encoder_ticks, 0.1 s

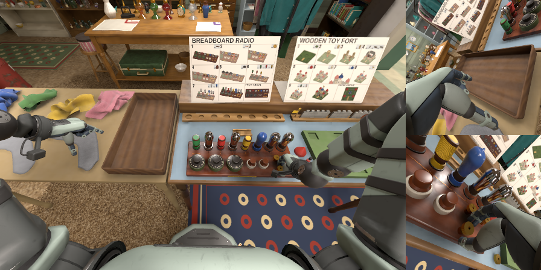R joints 135 18 -16 138 -6 41 -11, 391 -309 813, 0 1 -100, 96 -27 0, 33, tips 12 17 105, 20 62 106, 5 63 106, -8 34 55. L joints 150 10 -58 117 -62 -18 -54, 402 387 975, 0 0 -100, -86 50 0, 61, tips 12 11 103, 13 -89 104, 5 -36 62, -9 -34 55. Torso joints 670. Base. Camera 125 8 1396, 59 1 -80, 2 -100 0
3590,2256,1867,3615,1979,2519,1919,33,12,17,105,20,62,106,5,63,106,-8,34,55,3760,2162,1383,3380,1343,1841,1432,61,12,11,103,13,-89,104,5,-36,62,-9,-34,55,670,0,0,2048

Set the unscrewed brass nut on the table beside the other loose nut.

3558,2124,1944,3619,2183,2507,2328,33,12,17,105,20,62,106,6,63,105,-8,34,55,3760,2162,1383,3380,1343,1840,1431,61,12,11,103,13,-90,104,5,-36,62,-9,-34,55,670,0,0,2048
